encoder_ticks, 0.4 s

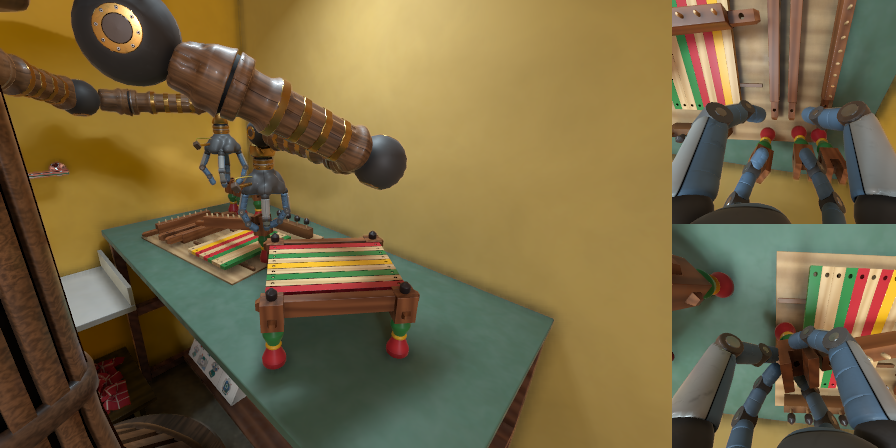R joints 55 66 -100 124 64 -96 40, 530 -182 133, 0 -1 -100, 87 50 -1, 35, tips 0 -20 170, 33 -11 176, -2 34 176, -16 -2 169. L joints 31 77 -88 82 79 -90 -10, 763 125 191, -3 -3 -100, -48 88 -1, 76, tips 0 48 179, 48 0 179, 0 -48 179, -48 0 179. Torso joints 387. Base. Camera -311 -667 517, 89 27 -37, 31 -95 3
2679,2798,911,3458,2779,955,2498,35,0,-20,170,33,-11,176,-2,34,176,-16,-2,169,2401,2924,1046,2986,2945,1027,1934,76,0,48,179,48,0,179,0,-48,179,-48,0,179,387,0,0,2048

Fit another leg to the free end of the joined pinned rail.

2683,2797,912,3460,2780,958,2496,19,1,-18,169,-6,9,151,7,-4,151,-9,4,165,2335,2954,1062,2738,2952,1052,1731,76,0,48,179,48,0,179,0,-48,179,-49,0,179,387,0,0,2048
